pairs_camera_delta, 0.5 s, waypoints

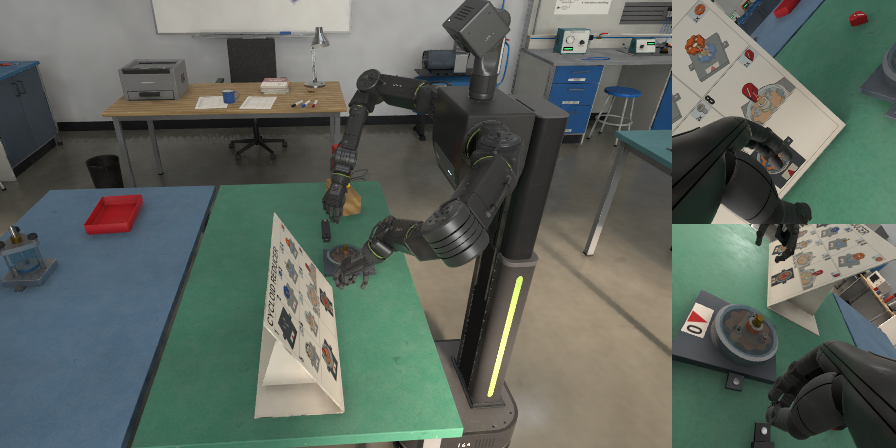R 4 -17 1516, 0 86 52, -40 47 -79, 4, tips 13 30 104, 20 47 105, 5 47 105, -9 35 50, -18 34 45. L 45 162 1220, 0 86 51, 99 5 -9, 42, tips 12 -12 104, 20 -67 105, 5 -67 105, -8 -34 55, -18 -33 50. Base. Camera 854, 0 -86 -51

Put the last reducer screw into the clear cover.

R: position x=+22 y=+23 z=-55 rotation rx=-0.3 ry=-31.0 rz=-18.5 grip=-4 thumb thumb_x=+0 thumb_y=+5 thumb_z=-2 index index_x=-1 index_y=-3 index_z=-1 middle middle_x=+0 middle_y=-2 middle_z=-1 ring ring_x=+0 ring_y=+0 ring_z=+0 little little_x=+0 little_y=+0 little_z=+0 | L: position x=+0 y=+0 z=+0 grip=+1 thumb thumb_x=+0 thumb_y=+0 thumb_z=+0 index index_x=+0 index_y=+0 index_z=+0 middle middle_x=+0 middle_y=+0 middle_z=+0 ring ring_x=+0 ring_y=+0 ring_z=-1 little little_x=+0 little_y=+0 little_z=+0
